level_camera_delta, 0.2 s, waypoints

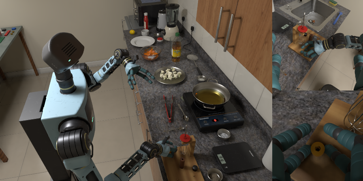R 142 1036 757, 60 63 49, 63 -1 -77, 16, tips 19 -16 131, 19 16 131, -19 17 132, -19 -17 131. L -5 686 930, 52 37 -77, -76 -22 -62, 112, tips 19 66 131, 19 -66 131, -19 -66 131, -19 66 131. Base. Camera 1082, -4 62 78, 100 6 0

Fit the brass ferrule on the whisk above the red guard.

R501482500500500500499t500500500i500500500m500499499r500503499 L500500500500500500500 B500500500
